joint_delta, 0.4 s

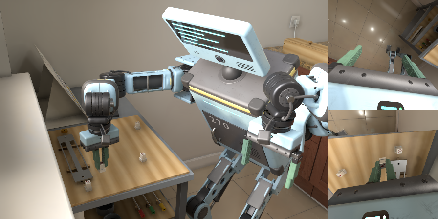R joints 125 24 -79 78 -92 101 150, 604 -136 83, 1 0 -100, 99 -12 1, 15. L joints 16 127 39 113 128 -90 41, 421 324 229, 0 0 -100, 0 -100 0, 110. Torso joints 288. Base. Camera 1056 626 697, -62 -65 -43, -74 68 3

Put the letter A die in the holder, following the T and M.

R482674525703530516251485 B500500500
